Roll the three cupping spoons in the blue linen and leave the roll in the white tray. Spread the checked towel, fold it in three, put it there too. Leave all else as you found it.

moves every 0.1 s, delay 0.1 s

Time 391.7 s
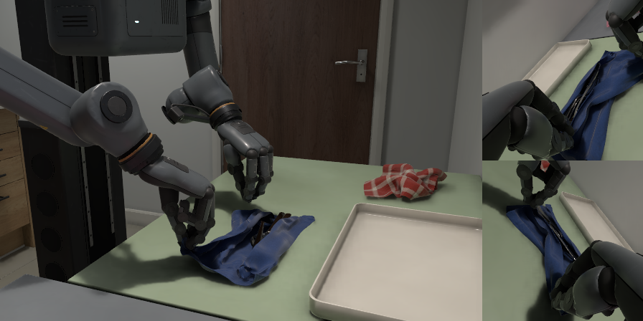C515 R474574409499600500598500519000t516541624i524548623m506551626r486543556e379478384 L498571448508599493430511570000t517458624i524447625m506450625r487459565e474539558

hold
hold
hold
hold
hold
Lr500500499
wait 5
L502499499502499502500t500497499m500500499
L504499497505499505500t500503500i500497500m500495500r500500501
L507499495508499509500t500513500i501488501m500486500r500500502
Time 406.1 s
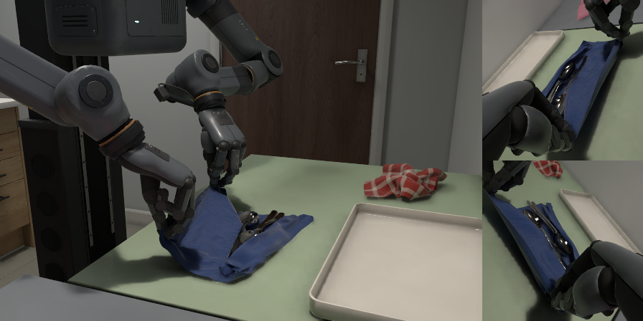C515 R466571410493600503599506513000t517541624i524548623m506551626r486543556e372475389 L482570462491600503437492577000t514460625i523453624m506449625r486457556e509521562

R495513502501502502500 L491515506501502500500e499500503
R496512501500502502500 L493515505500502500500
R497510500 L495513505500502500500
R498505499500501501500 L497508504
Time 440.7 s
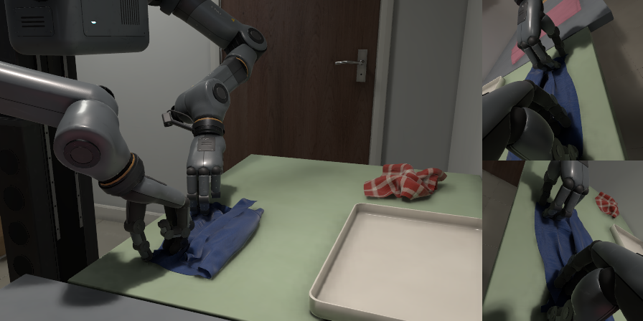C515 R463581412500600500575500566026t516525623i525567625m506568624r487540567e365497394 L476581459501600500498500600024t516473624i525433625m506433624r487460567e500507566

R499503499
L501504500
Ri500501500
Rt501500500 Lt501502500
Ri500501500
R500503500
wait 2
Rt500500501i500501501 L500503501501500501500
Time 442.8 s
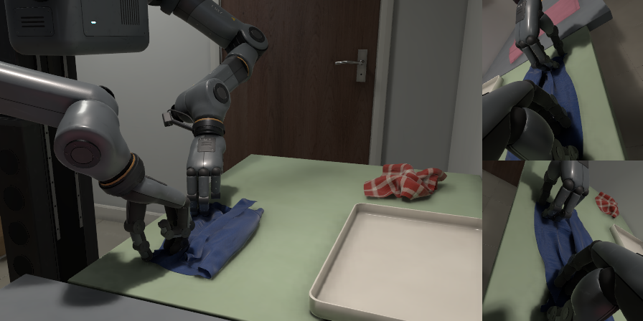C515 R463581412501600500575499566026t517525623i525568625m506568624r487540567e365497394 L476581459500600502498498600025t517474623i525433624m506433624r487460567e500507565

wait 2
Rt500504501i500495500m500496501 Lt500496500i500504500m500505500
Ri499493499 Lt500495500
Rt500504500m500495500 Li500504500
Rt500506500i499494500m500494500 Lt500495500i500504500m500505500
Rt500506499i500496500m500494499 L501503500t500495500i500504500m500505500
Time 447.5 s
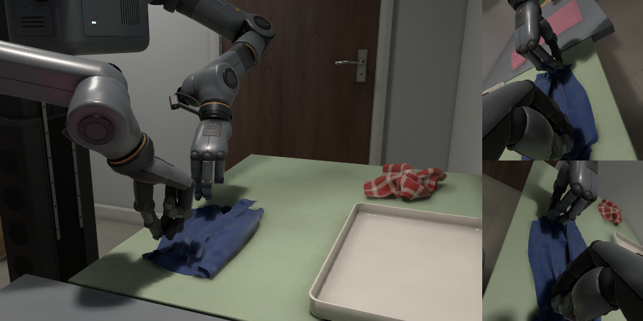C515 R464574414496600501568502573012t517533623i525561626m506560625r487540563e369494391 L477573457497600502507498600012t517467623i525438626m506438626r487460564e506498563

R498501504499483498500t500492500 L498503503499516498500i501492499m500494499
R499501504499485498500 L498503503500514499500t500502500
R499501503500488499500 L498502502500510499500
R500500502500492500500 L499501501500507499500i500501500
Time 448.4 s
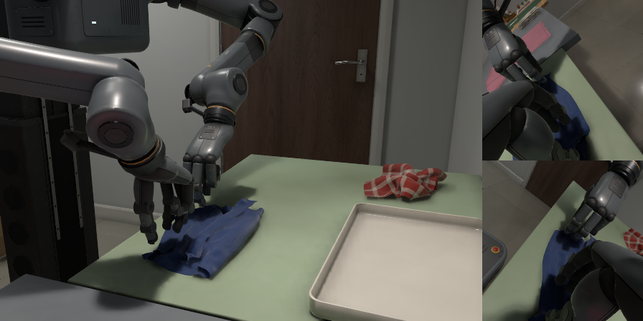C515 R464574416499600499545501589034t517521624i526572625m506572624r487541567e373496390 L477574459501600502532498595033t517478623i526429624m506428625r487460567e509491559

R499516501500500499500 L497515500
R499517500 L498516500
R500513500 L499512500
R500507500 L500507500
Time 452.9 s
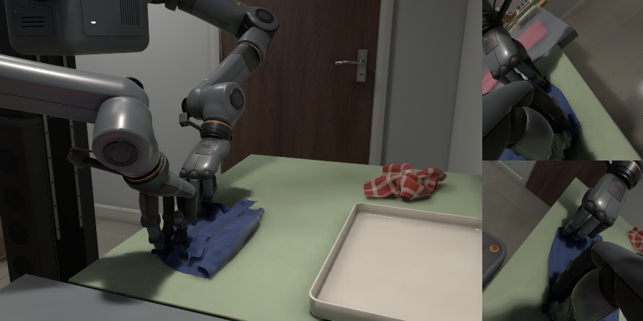C515 R465581419500600499545501589007t517532624i524555625m506557624r487541567e375500392 L475581456500600500532500595000t518455619i525441623m506448621r487458557e507496556

R500504502t500505500m500495500 L500505498t503476487i499518493m500511494
R501504502t500506500i500495499m500495500 L500505498t503475487m500512494
R501504502t501501500m500494500 L500504498
Rt501504499i500499500m500499499
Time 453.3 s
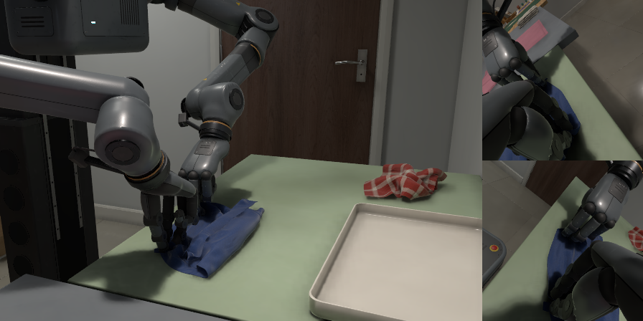C515 R465581419500600499545501589001t516534624i524550625m506553625r487541567e375501392 L474581455500600500532499595000t518455620i525442624m506448622r486457557e507497555

Rt503520493i499491497m500492495r500500498 Lt504474486i498519492m500512493
Rt505533485i499484493m500487491r500500497
Rt506541479i498479490m500482489
Rr500500497 Lm500513493
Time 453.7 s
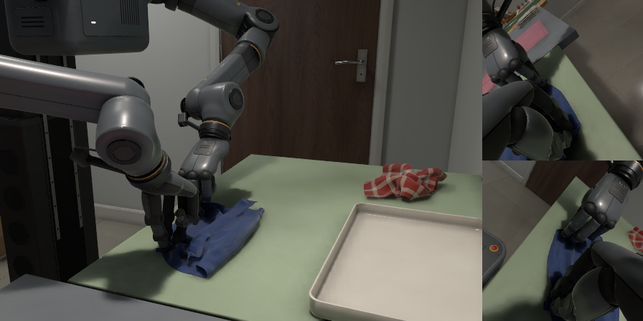C515 R465581420500600499545501589000t516536624i524550625m506550624r487541565e375501392 L474581455500600501532499595000t518455620i525441624m506448622r486457557e507497555

Rm500484490r500500497
hold
Rt507540479m500483490r500500497 Li498520492
R501499499501501502500 L502500499501499501500
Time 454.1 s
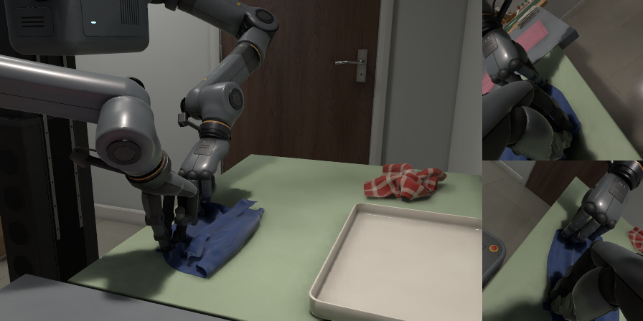C515 R465581420500600499545501589000t516537624i524549624m506549624r487541562e375501392 L474581455500600501532499595000t518455620i525441624m506449622r486457557e507497555

R503491498502502504500r500500497 L505492498502498504500
R505485497503502505500i498479489m500483489 L508484497502498505500t504473485
R505483498503502505500r500501498 L508480497502498505500i498520491m500513492
R503487500502502504500r500501498 L505485498502498504500
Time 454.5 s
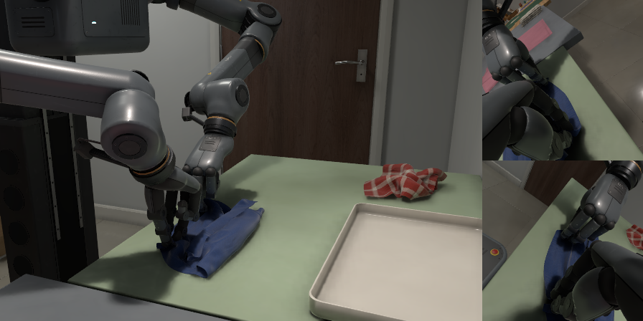C515 R466577419495600502547501588000t516537624i524549624m506549624r487541559e377500391 L476578454496600503530499595000t518455620i525442625m506449623r486457557e509492554

R501494500 Li498521491
R500499500r500501499
hold
Lt504472485
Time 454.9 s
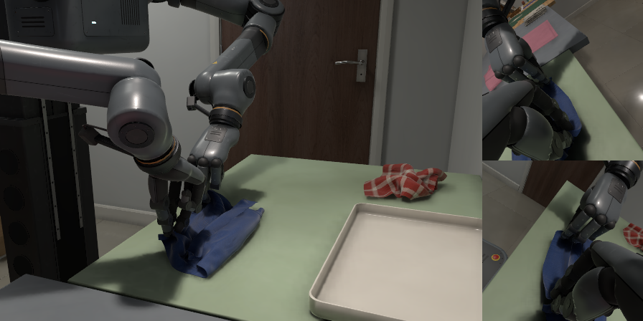C515 R467574419492600504548501588000t516537624i524550625m506549624r487542557e378499390 L477574454492600504528498596000t518455620i525442625m506449623r486457557e510488553

hold
R501498499501501501500 L503498499501500501500
R504495498501502504500 L507495498502498504500t504472484m500514492
R509493496502504508500 L512492496503496507500
R513491494503506511500 L518490494505495509500i498522491
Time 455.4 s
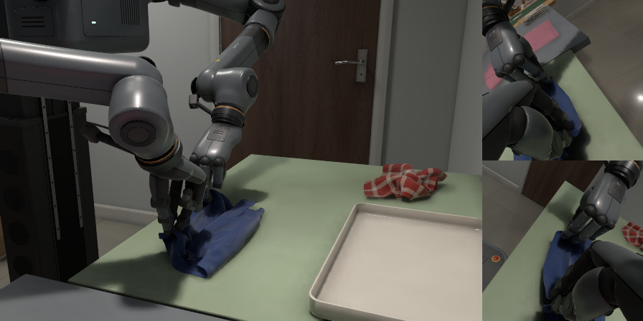C515 R468572418488599505550502587000t516537624i524550625m506549624r486542557e381500390 L479572453488599506527497596000t518454621i525441625m506449623r486457557e511484551

R515491493503506512500 L521490493507494511500
R515493493504506513500 L520492493507494512500m500515491
R513495494503505511500 L515494494505495511500t504471484e499500492
R510497496502503508500 L510496496504497508500i498523490e499501492
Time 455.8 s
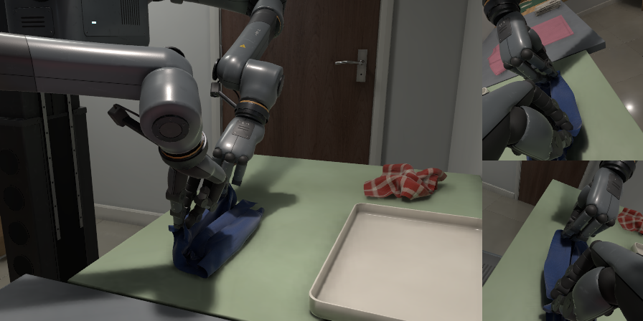C515 R473569416472595512556506582000t516537624i524550625m506549624r486542557e389501389 L486569450473596513520493598000t518455621i525441625m506449623r486457557e512480547

R505499499 L506498498503498504500e499502496
R501499500500501502500 Le499503499
Lt504471483
hold
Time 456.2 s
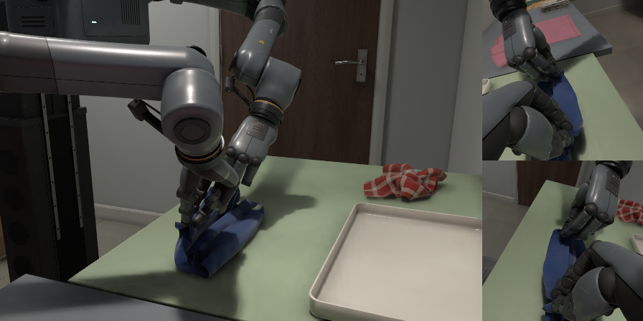C515 R475568415465592515558509581000t516537624i524550625m506549624r486542557e395502389 L489567449466593516517490598000t518454621i525441626m506449623r486457557e512481545

hold
R502501499500500501500 L503501499501499501500
R505502498501502504500 L506502498502498504500
R508503496501503508500 L509503497504497507500
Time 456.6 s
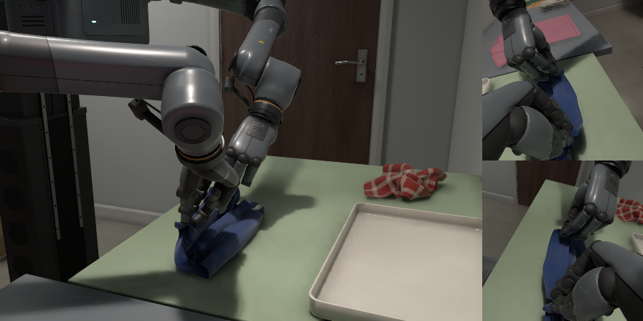C515 R476568415464592515559510580000t516537624i524550625m506549624r486542557e396503389 L490568449464592516516489598000t518454621i525441626m506449623r486457557e511482544

R512504494502504511500 L513505496507496509500
R514505494502505513500 L515507494508495511500
R514507494502505514500 L516508494508495512500
R514507493503504514500 L516509494508496512500
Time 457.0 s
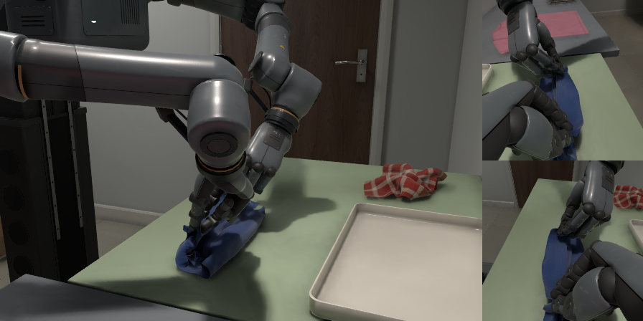C515 R480570412450584521562518577000t515538624i524550625m506549624r486542557e409505392 L495570447450584522512481597000t518454621i525441626m506449624r486457557e508489537

R513508494503503514500 L515511494507497512500
R510507496502502512500 L512510495506498510500
R508506497501501508500 L508507497504499507500
R504503498501501504500 L505504499502499504500
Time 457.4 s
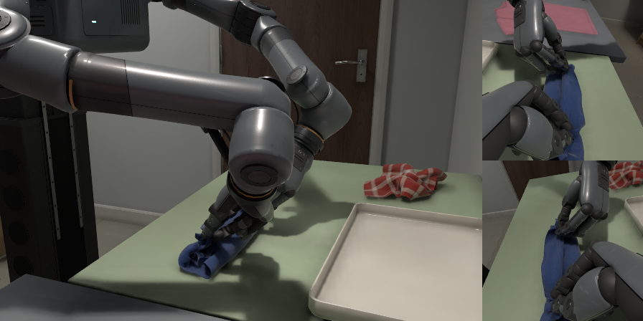C515 R485573411436572527561525575000t515538624i524550625m506549624r486542557e420506396 L499573445437572528512474596000t518454621i525441626m506449624r486457557e502494528

hold
hold
hold
hold
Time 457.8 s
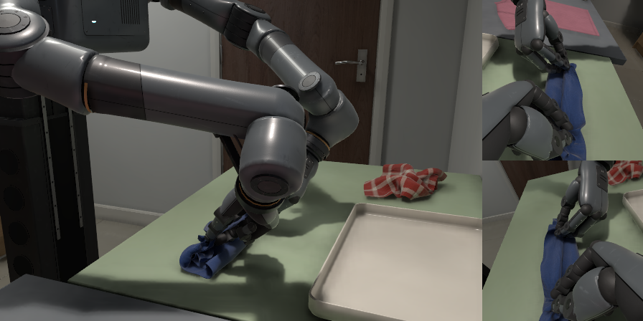C515 R486573410434570528560527575000t515538624i524550625m506549624r486542557e424506397 L500574445434569528512473595000t518454621i525441626m506449624r486457557e500495524

hold
R502501499499500501500 L503500500501499500500
R504501498498501501500 L505501499502499499500
R505501497 L505501499502499499500
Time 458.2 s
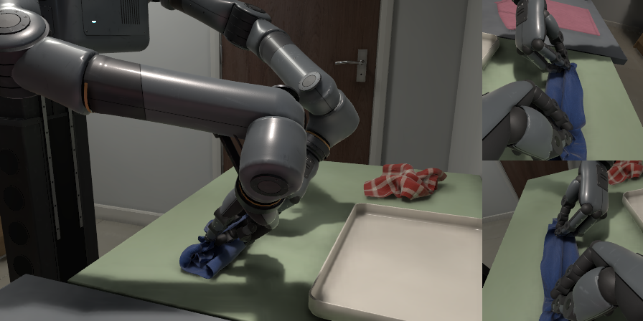C515 R486574410434569528560528575000t515538624i524550625m506549624r486542557e425506397 L501574445434569528511472595000t518454621i525441626m506449624r486457557e499495522

R505501496499502501500 L505501499
L503501500501499500500
hold
hold
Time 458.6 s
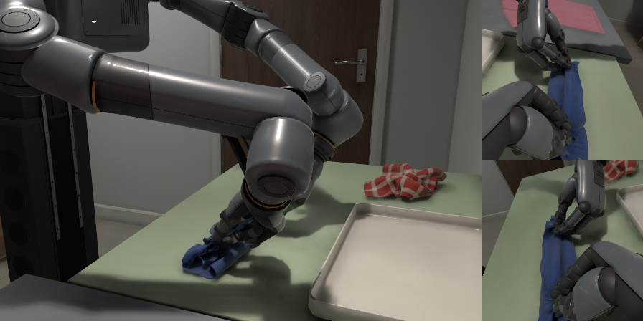C515 R488574409433569528562529573000t515538624i524550625m506549624r486542557e426506398 L503575444434569529510470595000t518454621i525441626m506449624r486457557e498495521

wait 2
Lt504472484i498523490
Rt505528487i499487494m500491493r500500502 Lt502482490i499516493m500508494r500501502
Rt502507496i500504499m500506498r500498506 Lt500502499i500503497m500495499r500502506
Rt501491500i501515500m500516500r500499506 Lt499517502i501493499m500485501r500501507
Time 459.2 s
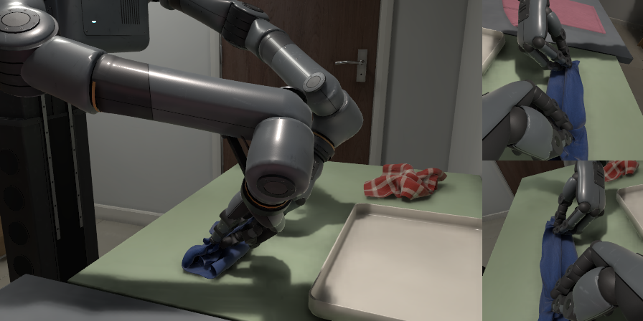C515 R488574409434569528562529573000t516538624i524551625m506550624r487542558e426506398 L503575444434569529510470595000t518454621i525441625m506448623r487458558e498495521

Rt501487501i502517500m500517501r500499505 Lt498521503i501492499m500484501r500500507
Rt501484501i502516499m500515501r500499505 Lt498520503i501491501m500486502r500501505
Rt500492501i501507500m500506501r500499504 Lt499509501i500496500m500495500r500501503
Rt500498500i500501500m500501500 Lt500502500
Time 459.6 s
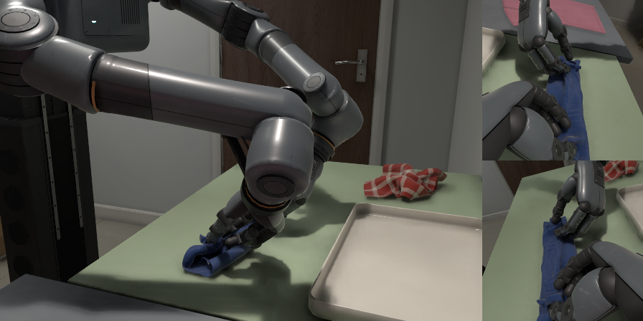C515 R488574409433569528562529573025t517527624i525568624m506568624r487540565e426506398 L503575444434569529510470595025t516474623i525433624m506432624r487459566e498495521

L500499500m500501500
R500499497499500499500m500499500 L501499502
R499497494498501498500i500499500 L503498504500499499500t500499500
R499493493496503496500 L504497505500498496500m500501500
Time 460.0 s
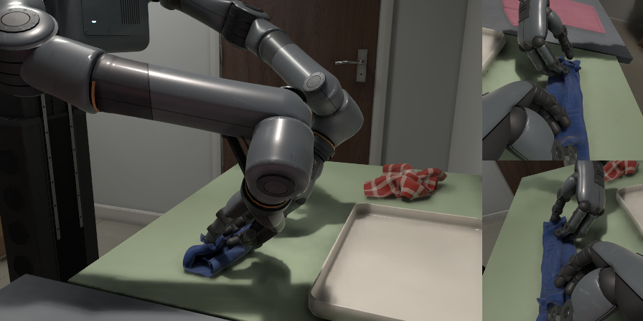C515 R488574408434570528562529573025t517526624i525568625m506568624r487540566e426505398 L503575445434569529510470595025t517474623i525433624m506432624r487460566e499495522

R499489493494504494500 L504494506500497494500i500499500e517488520
R499485495491506491500 L504489505500496492500t501494499i500502500m500503499r500500499
R498483497490508489500 L504486505500495489500t501490498i500504500m500505499r500500497
R494486502490510488500 L502486506500494487500t500501500i500500501m500499500r500500501
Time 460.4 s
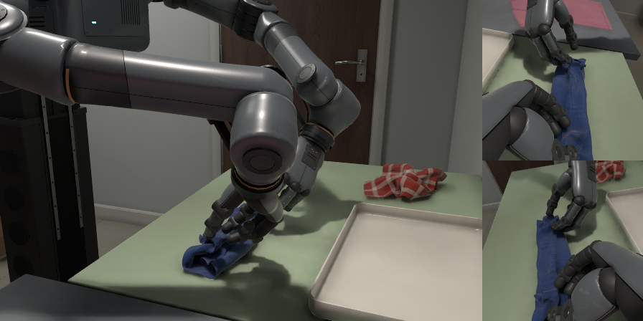C515 R488570405442578525569530566025t517526624i525567625m506567625r487540566e417504393 L506572447439575526503469595023t517473623i525433624m506433624r487460566e505490530

R491491507491511487500 L501488507500493487500m500498501r500500501
R488495510492511487500e455488491 L498491508499492487500i500498500
R486497511493511487500 L496494509499491487500t500503501
R486498513493512488500 L494496511499491488500
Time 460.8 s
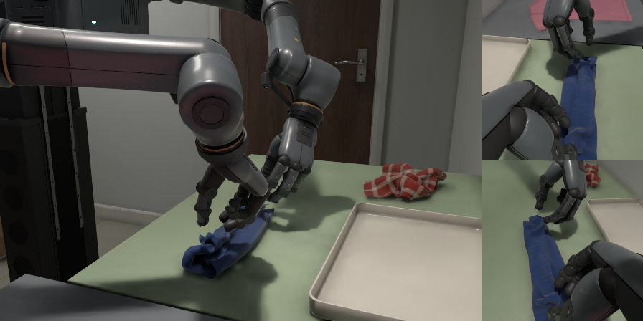C515 R484566407464591519585523547025t517526624i525567625m506567625r487540566e393498387 L507567450455587519484472595023t517473623i525433625m506433625r487460566e513474542

R486499513492512488500 L493497512498491488500
R486499513492511487500 L493498512498491488500
R486498513493511487500 L492498511498491489500e502496516
R486499514493511488500 L492498510498491489500e501513524
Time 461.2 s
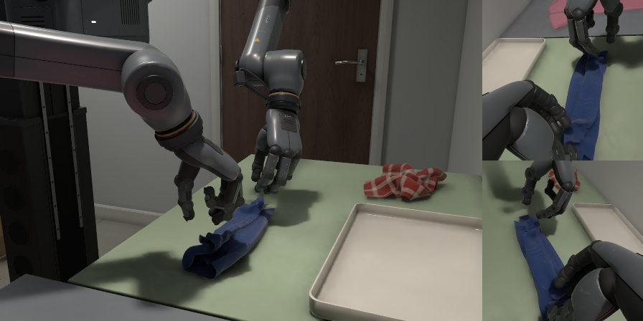C515 R479565413485598512595511529025t517526624i525567625m506567625r487540566e376493389 L504566454470595511467478592024t517474624i525433624m506433625r487460566e514465547

R487499514492511488500 L493498510498491488500e500520526
R488499513492512487500 L495498510498491488500e498522522
R487500511493511488500 L495498509498492489500e498518517
R489500508494509491500 L496498506498494491500e498513510
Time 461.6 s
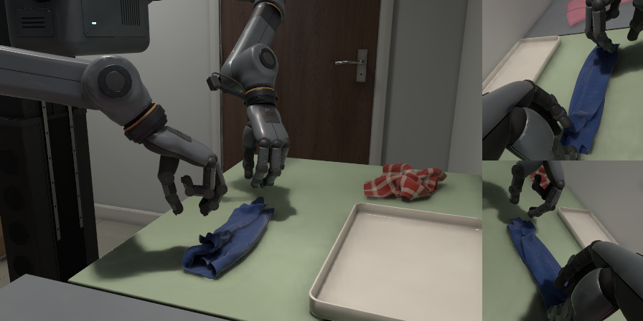C515 R475565418503600503599497514025t517526624i525567625m506567625r487540566e364498396 L502566458484598506454487588024t517474624i525433624m506433625r487460566e514471555

R493500505495507493500 L497499504499496494500
R497500502 L500499502500498497500
hold
hold
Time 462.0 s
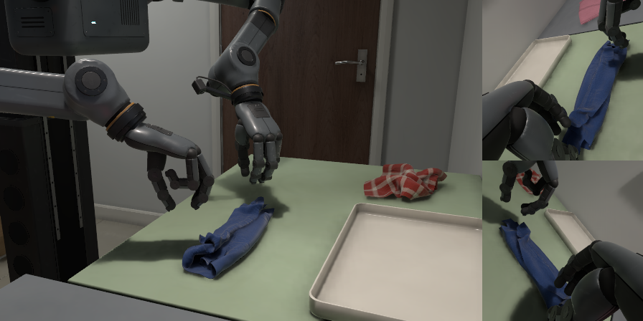C515 R471564421513599495599487504025t517526624i525567625m506567625r487540566e354506407 L501565461493600503447493584024t517474624i525433624m506433625r487460566e513475558

hold
R506503498500499501500t500497500i500503500m500503500 L495503491499499497500t500502500i500497500m500497500
R512505497500497501500t500496500i500504500m500504500 L490506481498497495500t500504500i500496500m500496500
R519508495500496502500 L487509472497496493500
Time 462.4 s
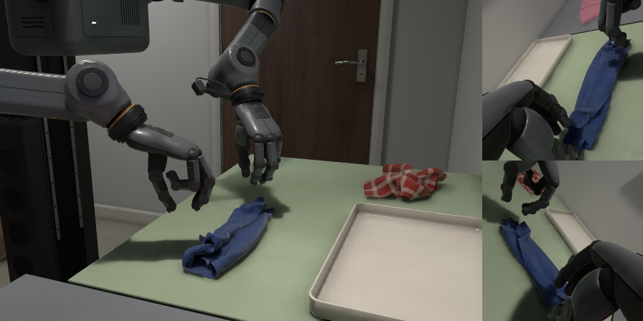C515 R472565420512599495599488505025t517526624i525567625m506568625r487540566e356506406 L501565459495600503446495584025t517474624i525433624m506433625r487460566e513477557

R523511494500495502500 L485510467496495491500
R520508495500496502500 L485508471496496492500e491522470
R513505497500497501500 L488505480497497494500e492514476
R506502499 L494503490498498496500
